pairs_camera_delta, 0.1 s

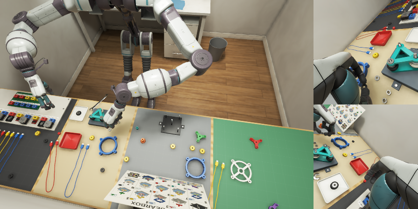R -650 -32 1002, 4 52 86, 30 81 -50, 84, tips 21 6 153, 30 110 154, 6 110 155. L -256 118 1014, 5 51 86, 64 -67 37, 5, tips 24 -39 134, 27 -73 136, 9 -56 79. Base. Camera 984, -4 -52 -85

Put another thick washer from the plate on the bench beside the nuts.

R: position x=-1 y=+0 z=+0 grip=-1 thumb thumb_x=+0 thumb_y=+0 thumb_z=+0 index index_x=+0 index_y=+0 index_z=+0 middle middle_x=+0 middle_y=+0 middle_z=+0 | L: position x=+5 y=+22 z=+35 rotation rx=-0.1 ry=+0.1 rz=+0.1 grip=-5 thumb thumb_x=+1 thumb_y=-8 thumb_z=-3 index index_x=+1 index_y=+8 index_z=-4 middle middle_x=+0 middle_y=+1 middle_z=+1 | base forward=+0 left=+0 turn_left=+0.0
